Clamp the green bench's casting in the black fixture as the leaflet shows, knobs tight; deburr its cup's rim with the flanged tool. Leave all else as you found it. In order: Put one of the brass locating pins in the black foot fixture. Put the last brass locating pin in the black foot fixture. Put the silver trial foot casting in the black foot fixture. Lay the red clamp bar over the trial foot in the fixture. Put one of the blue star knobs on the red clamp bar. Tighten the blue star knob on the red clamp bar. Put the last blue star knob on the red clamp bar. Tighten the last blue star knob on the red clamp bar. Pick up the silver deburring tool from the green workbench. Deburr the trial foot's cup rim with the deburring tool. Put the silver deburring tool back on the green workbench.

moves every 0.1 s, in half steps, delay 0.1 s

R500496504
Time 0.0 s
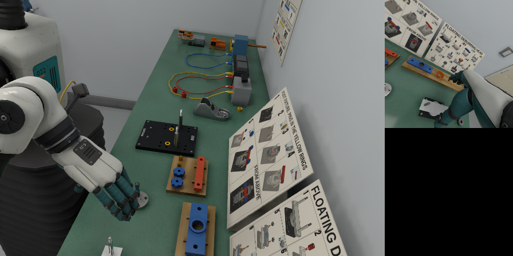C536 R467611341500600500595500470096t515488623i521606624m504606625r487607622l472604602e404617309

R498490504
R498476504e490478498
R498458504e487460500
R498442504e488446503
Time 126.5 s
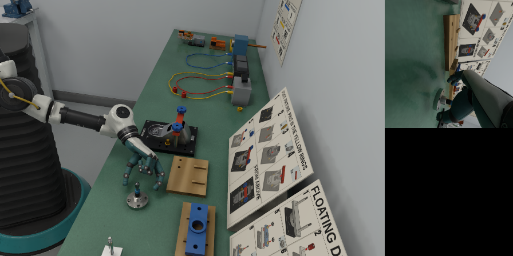C536 R476664398491558419599500489078t515500624i523595625m506590625r490540566l479539559e379615437

Rt500490499i493510498m499455463
Rt500491499i493507498m501468456
Rm501486471
Rm501496488
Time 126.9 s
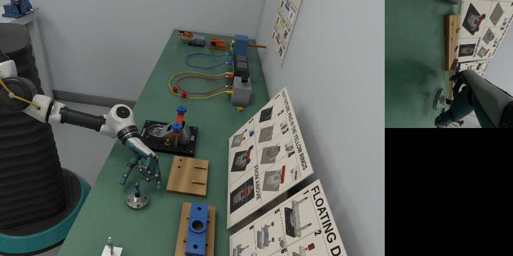C536 R476664398491558419599500489071t515489623i516605624m506546584r490540566l479539559e379615437

Rm500499494
hold
hold
hold
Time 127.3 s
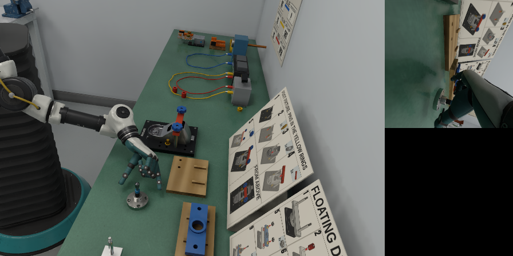C536 R476664398491558419599500489072t515488623i515605624m506544575r490540566l479539559e379615437

R497504488t500504501i500492502
R497512474t500511501i500489502
R496518465t500508501
R497518468t500506500i500495500
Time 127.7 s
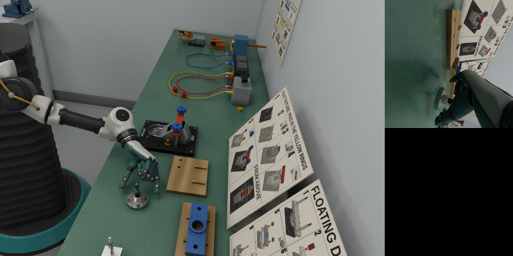C536 R476666394491558419599500489058t515497624i515595626m506544575r490540566l479539559e380614436

R496518470t500501500i500499500
R495514473t500509501i500492501m500500498r500500499l500500499
R496508485t500501500i500499500m500500499r501500500l500500501
Rt500508501i500493501m500499499r500500499l500500499
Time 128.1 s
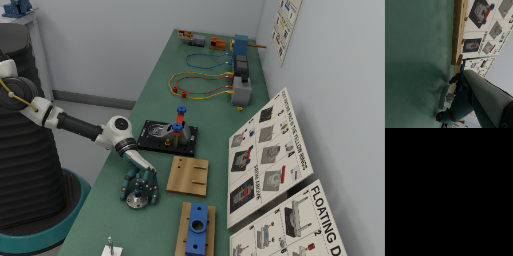C536 R476670389491557419599500489050t515502625i515590626m506544574r490540565l479539559e381613434

R497498501t500498499i500504499m500500501r500500501l500500501
hold
hold
Rt500505500i500496500
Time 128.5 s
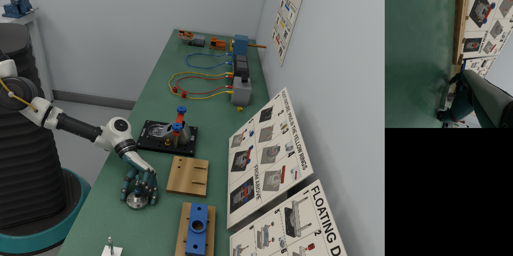C536 R476670389491558419599500489053t515501624i515593625m506544574r490540566l478539560e381613434

hold
Rt500506500i500495500
Rt500505500i500496500
Rt501505500i501496500
Rt501505500i500495500
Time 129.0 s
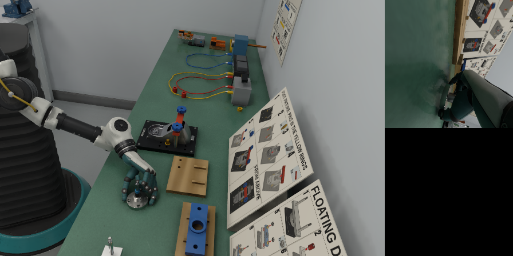C536 R476670389491558419599500489042t514508624i515586625m506544575r490540566l478539560e381613434

Rt501499500i500495500
Ri500499500
Rt501513499i501488499m500499498r500500498l501500499
Rt502528496i502475496m500500497r500500497l501500497
Rt503538492i504465492m500500497
Ri504465492m500500497r500500497l501500497
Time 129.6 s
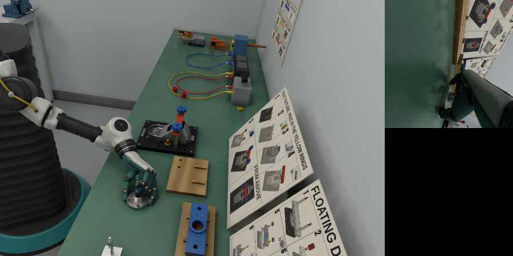C536 R475670389491557419599500489037t514511624i515582625m506544572r490540564l479539557e381613434

Rt503538491i504463490m500500497r500500497l501500497
Rm500500497
Rm500500497r500500497l500500498
hold
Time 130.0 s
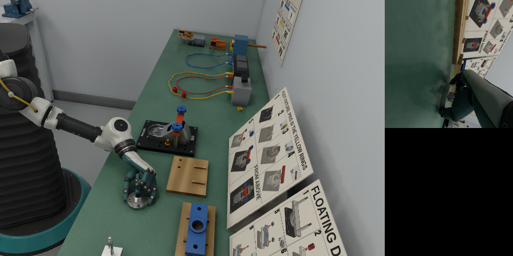C536 R476670389491558419599500489037t514512624i514582625m506544569r490540561l479539555e381613434

Rt504537491m500500497r500501497l500500498
hold
Rm500500497r500501498l500501498
hold
Rm500501498r500501499
hold
Rr499501499l500501499
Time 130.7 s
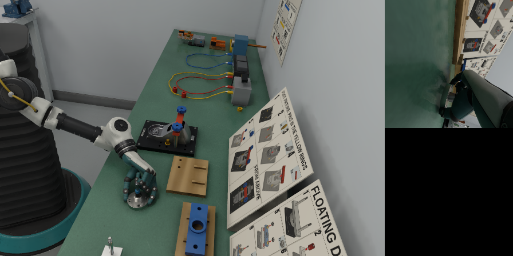C536 R476670389491558419599500489037t514511624i513582625m506545563r490542556l478541551e381613434

hold
R499484502
R498464504501502498500t503537491r500502499
R496446509513502495500
R493438521536502495500
R487446532556500493500
